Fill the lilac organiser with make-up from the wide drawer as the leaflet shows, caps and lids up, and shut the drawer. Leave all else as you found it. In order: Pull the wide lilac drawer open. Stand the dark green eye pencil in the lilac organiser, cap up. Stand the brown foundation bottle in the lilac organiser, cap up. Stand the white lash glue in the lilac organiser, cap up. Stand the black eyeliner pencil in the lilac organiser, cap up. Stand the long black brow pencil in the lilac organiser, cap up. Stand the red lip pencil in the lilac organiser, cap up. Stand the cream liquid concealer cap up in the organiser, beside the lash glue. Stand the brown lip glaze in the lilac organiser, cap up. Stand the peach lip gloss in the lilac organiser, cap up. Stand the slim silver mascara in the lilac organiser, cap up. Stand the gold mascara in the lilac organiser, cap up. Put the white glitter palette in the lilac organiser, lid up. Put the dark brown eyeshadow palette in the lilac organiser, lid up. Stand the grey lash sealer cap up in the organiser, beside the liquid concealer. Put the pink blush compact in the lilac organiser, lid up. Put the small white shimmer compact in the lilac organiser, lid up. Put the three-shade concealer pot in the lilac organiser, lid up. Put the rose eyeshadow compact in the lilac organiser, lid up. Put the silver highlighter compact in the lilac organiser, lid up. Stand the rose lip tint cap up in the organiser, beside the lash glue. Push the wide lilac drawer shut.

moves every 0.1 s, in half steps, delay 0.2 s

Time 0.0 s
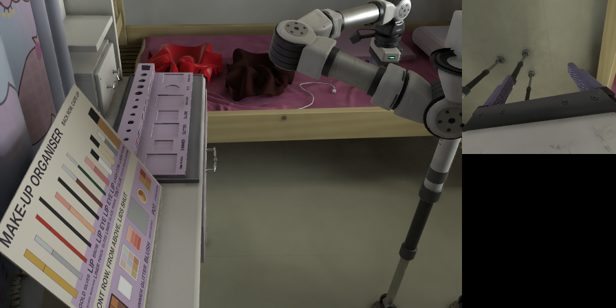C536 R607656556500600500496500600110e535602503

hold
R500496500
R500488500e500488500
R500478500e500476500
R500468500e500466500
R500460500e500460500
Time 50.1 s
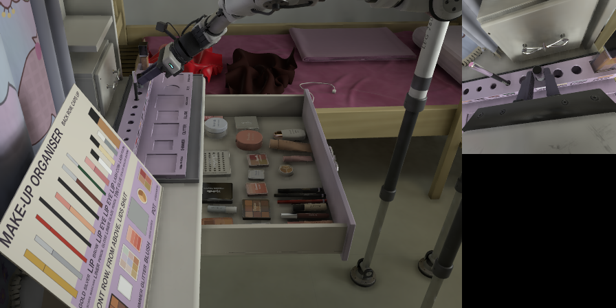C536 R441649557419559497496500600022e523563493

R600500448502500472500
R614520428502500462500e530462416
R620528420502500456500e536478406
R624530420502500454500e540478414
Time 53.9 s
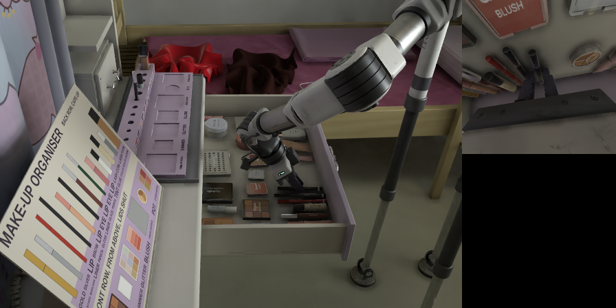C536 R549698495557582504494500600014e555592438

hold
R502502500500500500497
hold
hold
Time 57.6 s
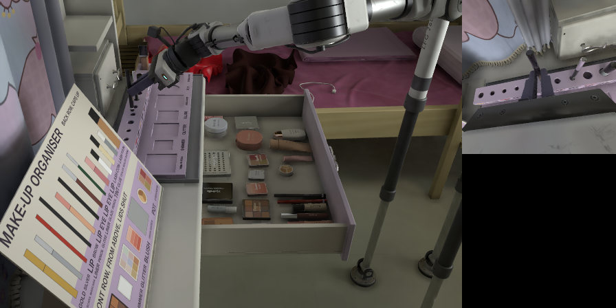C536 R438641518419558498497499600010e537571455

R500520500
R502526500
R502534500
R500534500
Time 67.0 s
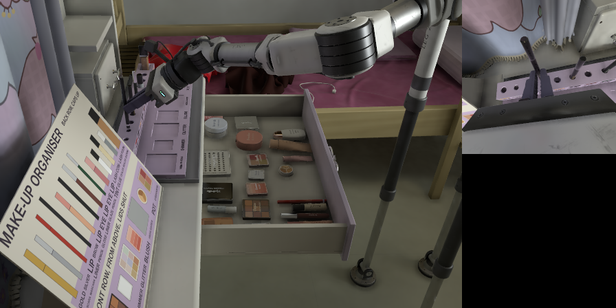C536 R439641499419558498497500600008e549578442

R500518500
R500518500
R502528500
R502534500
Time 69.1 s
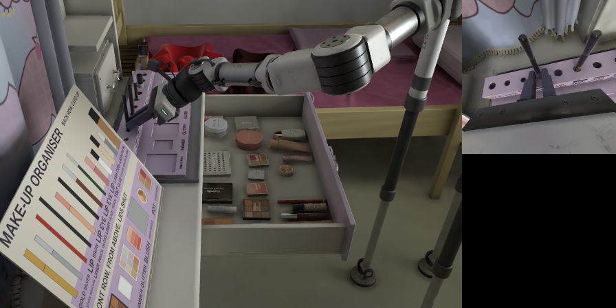C536 R439652499418557498497500600013e549587443

R560464498500500494500
R584474492502498484500
R610496486502498470500
R632520478502500456500
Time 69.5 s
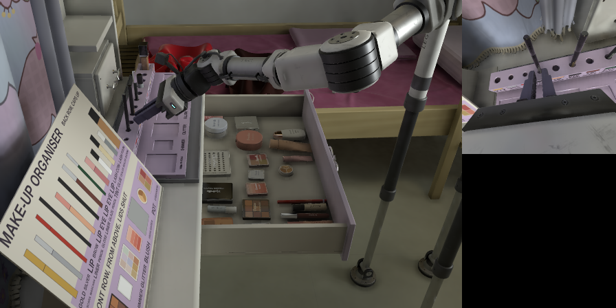C536 R448646499420560498497500600013e554580437

R644534474502500446500
R648538472502500442500
R648540474502498440500e534446482
R644542476502498440500
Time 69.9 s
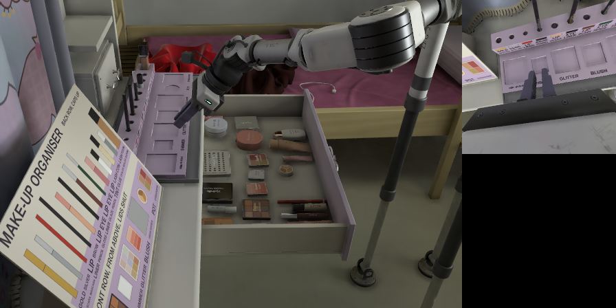C536 R477651494444583498496500600013e563564430

R638546478504500438500
R632552478504500436500
R628554480504498434500e500516498
R624556482502498434500e492536500
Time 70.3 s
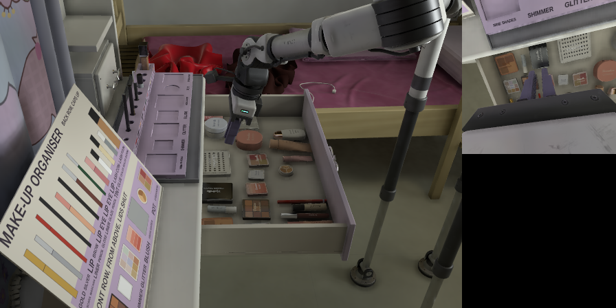C536 R508660489484599500496500600013e567559428

R620556482502500434500
R620554482504500434500
R608556484504498440500
R584562488502500454500
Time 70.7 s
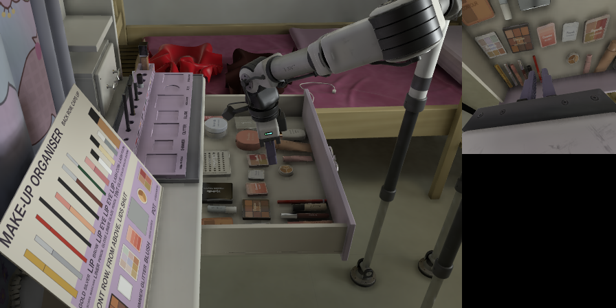C536 R534672485531595502495500600013e566568428

R556566494500500472500
R530566498
R512550498500500498500
R504522500
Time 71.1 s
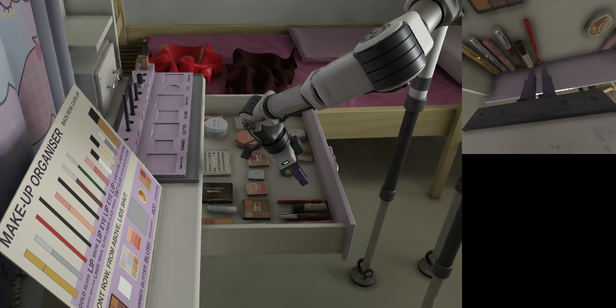C536 R550685483557582504494500600013e563581430

R500504500
hold
hold
hold
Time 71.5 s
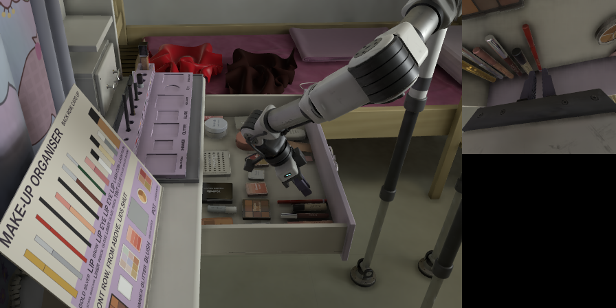C536 R550690483557582504494500600013e563583431

hold
R500498500
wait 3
R500520502498502500500
R500540502
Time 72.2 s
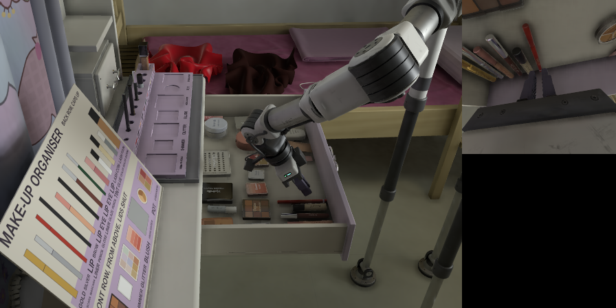C536 R550690483557582503494500600013e563582431

R500544502500502500500e504546506
R500536500e518552500
R502520500e512532500
Re504510500
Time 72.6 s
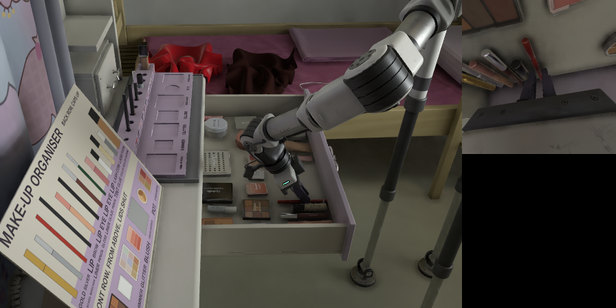C536 R550698483557582502495500600013e564591432

R500504500
hold
R500504500500500500497
hold
R500504500500500500497
R500504500500500500497
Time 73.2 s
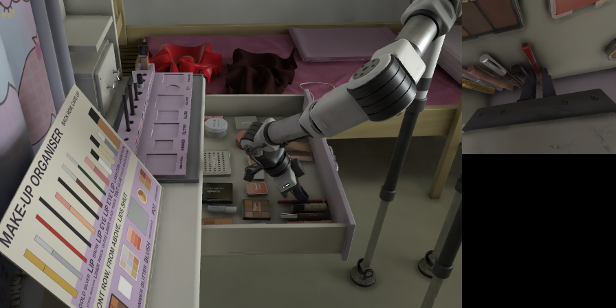C536 R550698483558582502496500600012e564592432

R500504498498500500497
hold
hold
hold
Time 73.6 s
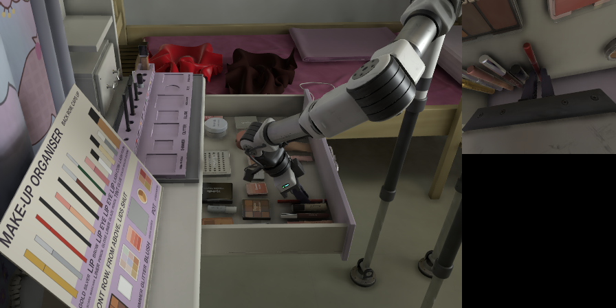C536 R550698483558582502496500600010e564592432

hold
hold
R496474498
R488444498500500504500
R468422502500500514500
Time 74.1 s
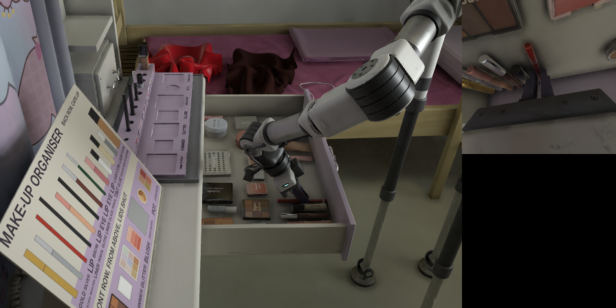C536 R550698483558582502496500600008e564591432

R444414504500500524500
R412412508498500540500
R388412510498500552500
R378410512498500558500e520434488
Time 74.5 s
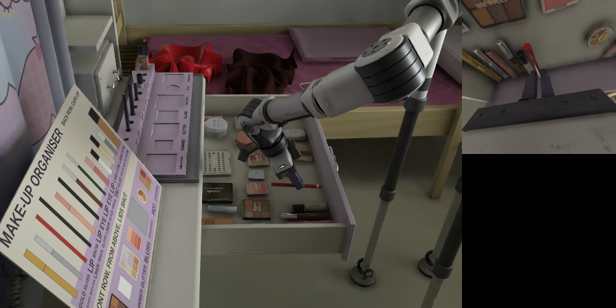C536 R541681483546589502496500600009e566576428

R376410512498500560500
R372416510498500562500
R366422510498500562500
R362432510498500562500
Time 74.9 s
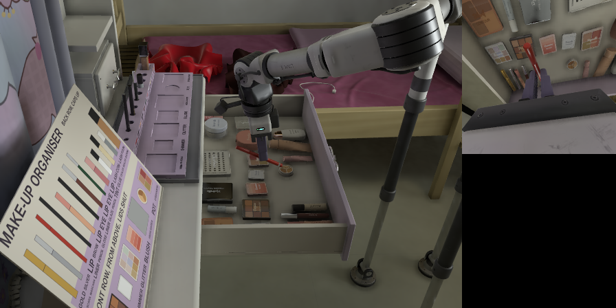C536 R511659486498600499496500600008e569563427

R358440508498500564500e492506502
R354448508498502564500e490530500
R352454506498502564500e480548506
R354458506498500564500e476568510
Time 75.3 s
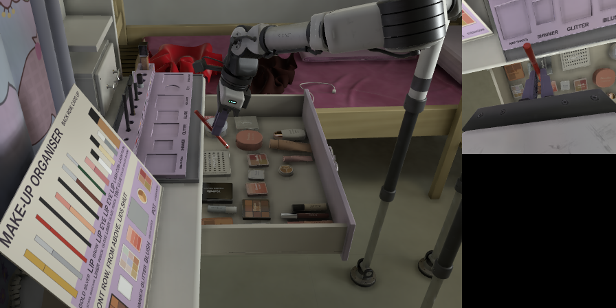C536 R481645488453588498496500600008e567563428

R362462506498500560500
R386482504498500544500
R408498502498500526500
R426514498498500514500
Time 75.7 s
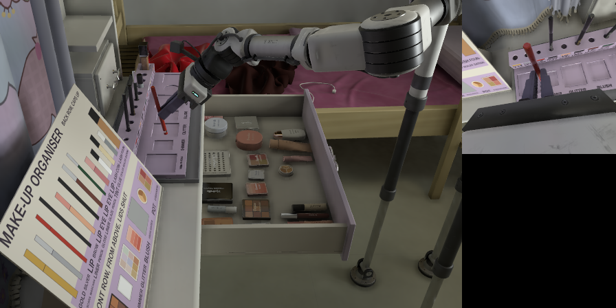C536 R452637490422562498497499600008e561576432

R442520496
R468518498
hold
R500504498
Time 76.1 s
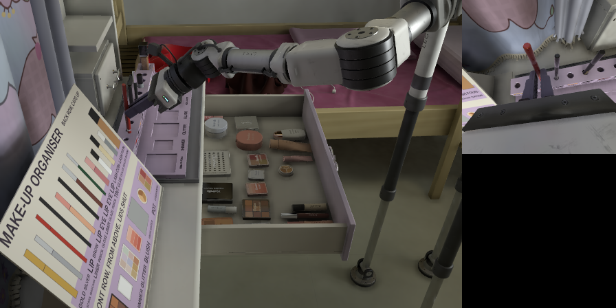C536 R439639489418557497497500600008e555581437

hold
hold
hold
hold
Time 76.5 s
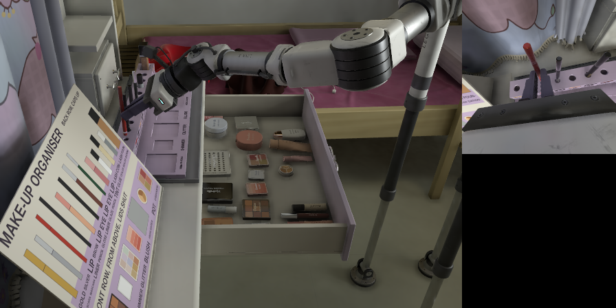C536 R439640489418557497497500600008e555581437

R500502500
hold
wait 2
R500508500502500500500
R500518500
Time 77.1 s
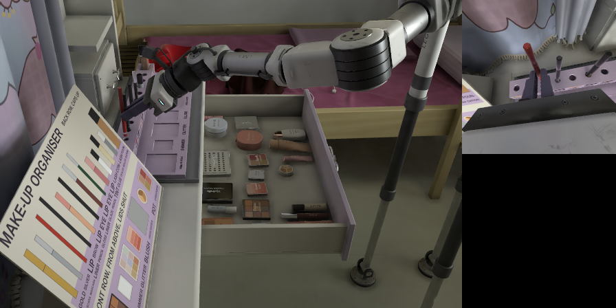C536 R439640489418557497497500600008e555581437

R500520500
R502520500
R502526500
R500534500
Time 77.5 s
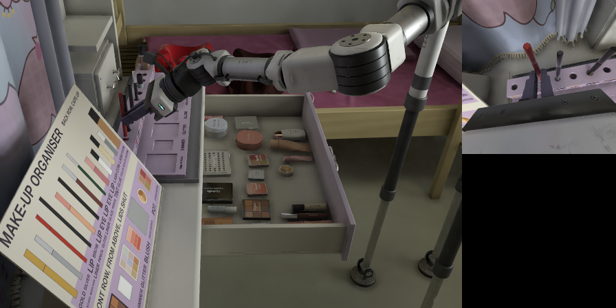C536 R439644489418557498497499600008e555584437

R500536502
R500532502
R500518500
hold
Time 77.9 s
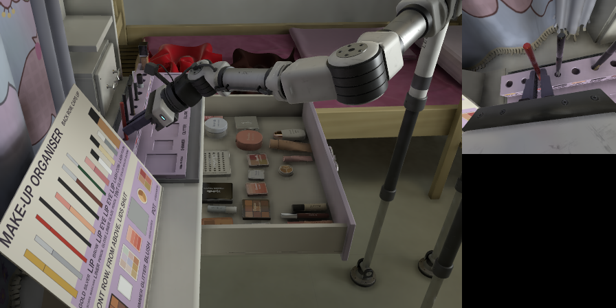C536 R439651489418557498497499600008e555589438

hold
R502504500500500498513
hold
hold
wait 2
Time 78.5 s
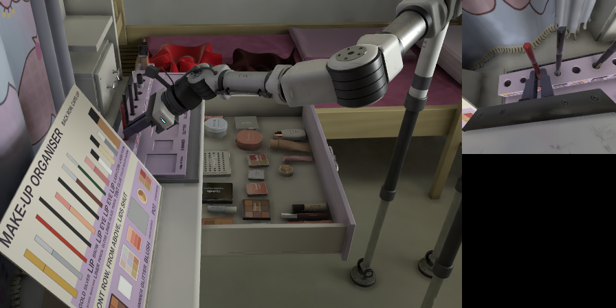C536 R439652489418557498497499600014e555590438

hold
hold
hold
hold
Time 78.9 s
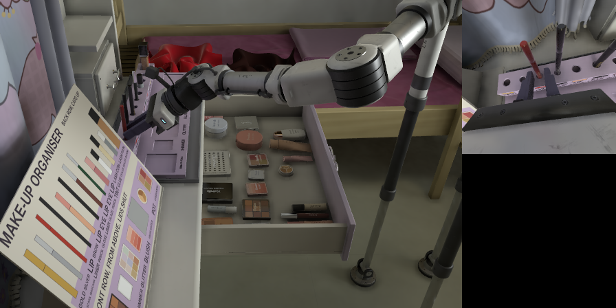C536 R439652489418558498497499600021e555590438

hold
R502496500
R522480500
R546466498502500498500
R574468496502500490500
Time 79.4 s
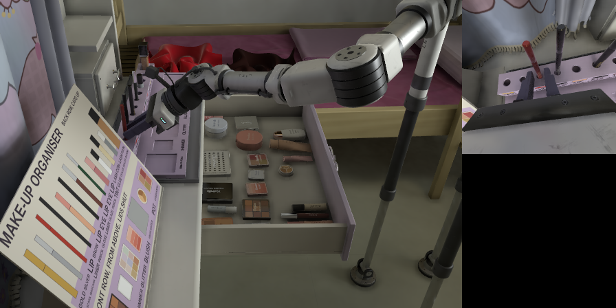C536 R440651489418558498497499600021e556588437

R596482492500500478500
R622508486500500462500
R640528480502500450500e542424468
R648536478502500444500
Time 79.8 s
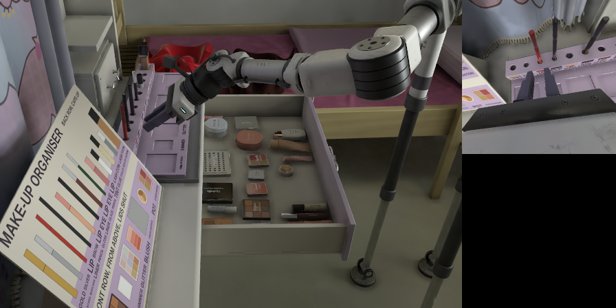C536 R458646488425566498496499600021e565576429

R648538480502500442500
R644542480502500440500e522446494
R640546482502498438500e518466494
R634550482502498438500e508486498
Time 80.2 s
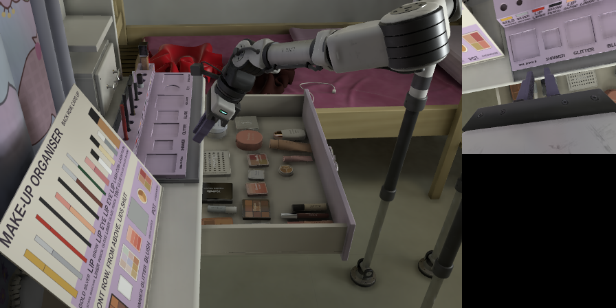C536 R493655483462593499496499600021e572563425

R626552484504500436500
R620556486504500434500
R616556486502500432500
R614554486502500432500
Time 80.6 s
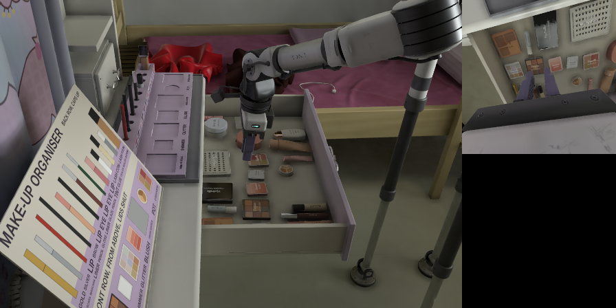C536 R520666479508600501495499600021e572562425

R610554488502500436500
R592560490502500448500
R568566492502500464500
R542568496500500480500
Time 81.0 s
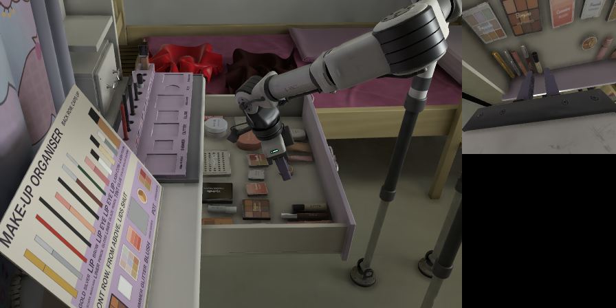C536 R541676477547588502495500600021e567573427

R522560500
R508536500
hold
hold
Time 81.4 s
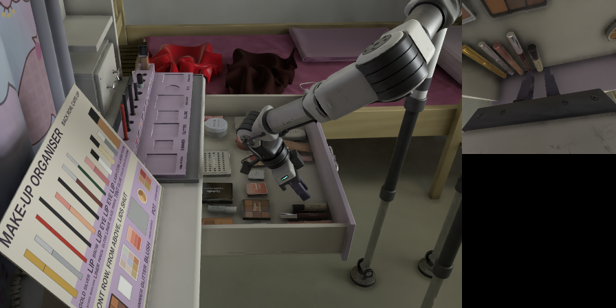C536 R549690476558582503495500600021e565583429

hold
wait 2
R498498500
hold
hold
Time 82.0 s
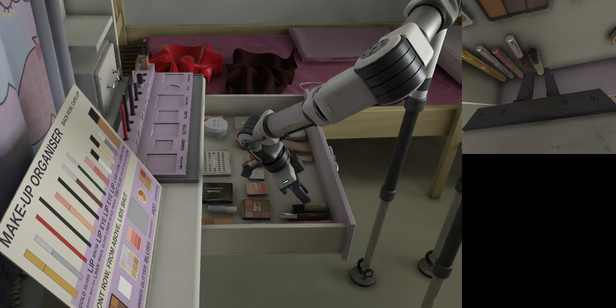C536 R549690476557582503495500600021e565582429

hold
R502514500502496500500
R502526500502494500500e516534496
R502530500500496500500e520544496
R502528500e514538500
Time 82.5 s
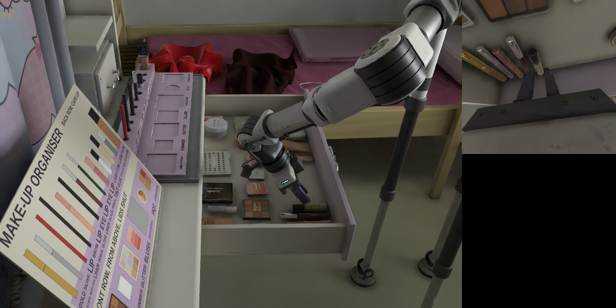C536 R549692476557582504493500600021e567586429

R500526500e504526504
R500524500
R500516500
hold
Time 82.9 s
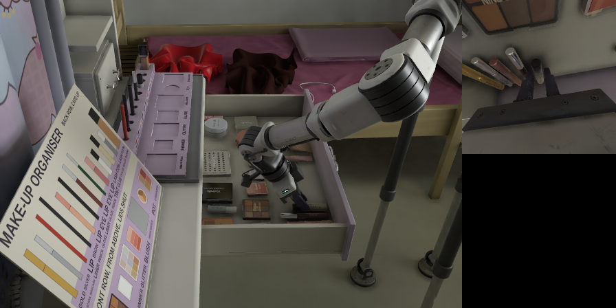C536 R549697476557582505492500600021e568592430

hold
R500504500500500500496
hold
hold
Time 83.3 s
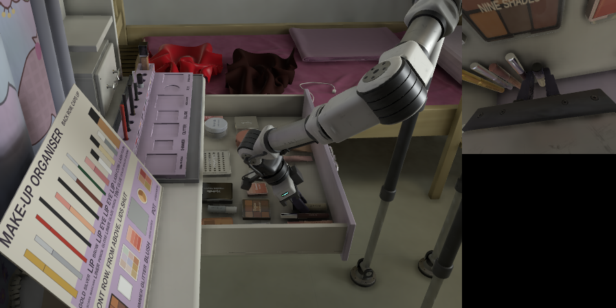C536 R549698476558582505492500600021e568592430

hold
hold
R500504498500500502496
hold
R500504498498500500496
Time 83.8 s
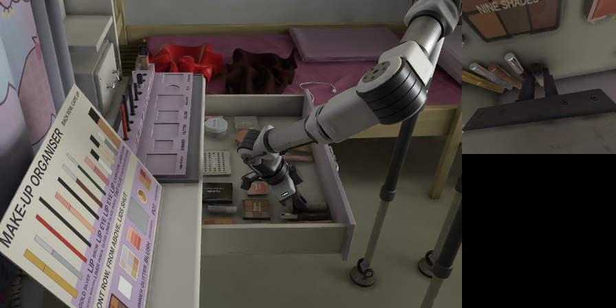C536 R549698476558582505492499600018e568592430

R500504498498500500505
hold
hold
R496476498
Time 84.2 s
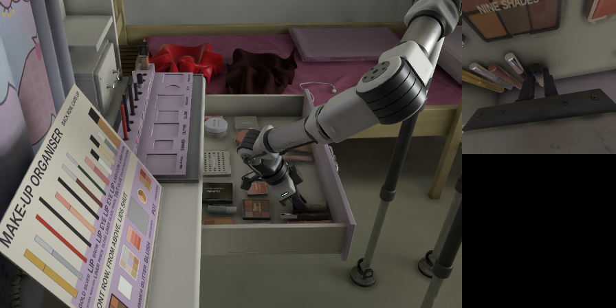C536 R549698476558582505492499600017e568592430

R490450502500500502500
R478432516500500508500
R466428534500500514500
R446432562498500524500
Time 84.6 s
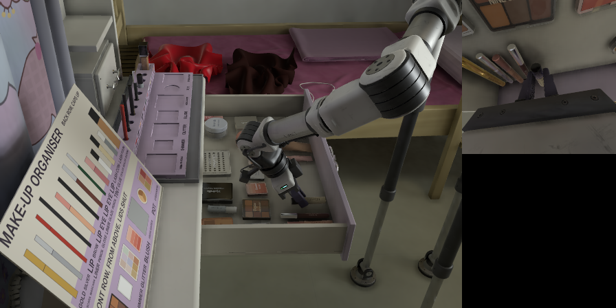C536 R546689477555583505492500600017e568586428

R428438586498500532500
R420442596498500538500e458468524
R420442598498500540500e456476530
R420440598498500540500
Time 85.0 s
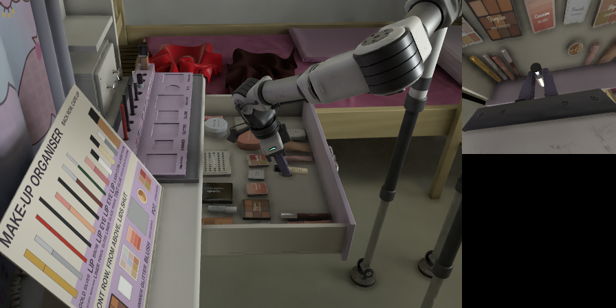C536 R532675494535594503492500600017e561577431

R418440598498502540500
R418442596498502540500
R416442594498500540500
R412444592498500542500
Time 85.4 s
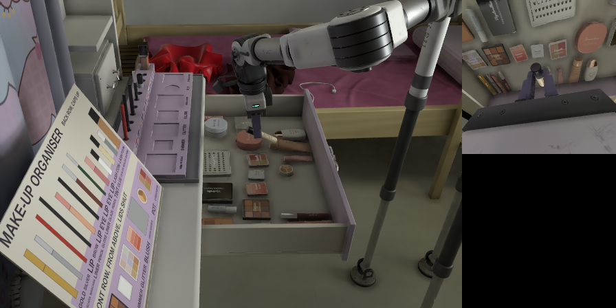C536 R513661518502600500493500600017e550570440

R406448590498502542500
R398454586498502544500
R392458584498502546500
R388464580498502548500
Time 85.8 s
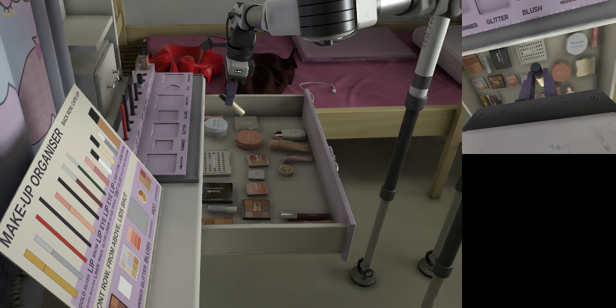C536 R494651535475597499494500600017e538565455

R384466576498502550500e460506578
R382466576498502550500e464514578
R382466574498502550500e466518584
R386468570496502548500e472520580
